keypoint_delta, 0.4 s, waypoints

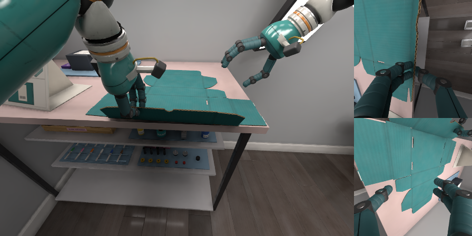R 182 143 405, -61 77 19, -78 -62 -1, 86, tips 0 -52 146, 12 51 147, -12 51 147. L -101 190 280, 1 95 32, -8 32 -94, 0, tips 0 7 145, 12 -7 146, -12 -7 146. Base. Head 0 38. Camera 1047, 0 62 79, 100 0 0

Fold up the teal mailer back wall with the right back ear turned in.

R500504500496496500503502500t500504500i500496500m500496500 L500499498499502493500499502t500480488i500515493m500514493
